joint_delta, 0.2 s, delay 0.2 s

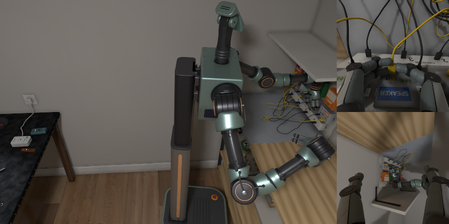R joints 11 40 121 85 -80 -127, 476 -178 286, 30 76 -58, -93 36 0, 126, tips 0 -75 146, 12 74 147, -12 74 147. L joints 55 11 40 6 -88 -89, 689 352 112, 13 3 -99, -16 99 1, 7, tips 0 13 129, 12 -9 129, -12 -15 131. Torso joints 799. Base. Camera -70 -1085 1096, -9 79 -60, 99 11 0

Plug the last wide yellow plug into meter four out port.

R499501501500501501500t500500500i500500500m500500500 L503500498501505500517t500509501i500488501m500495499 B500500500
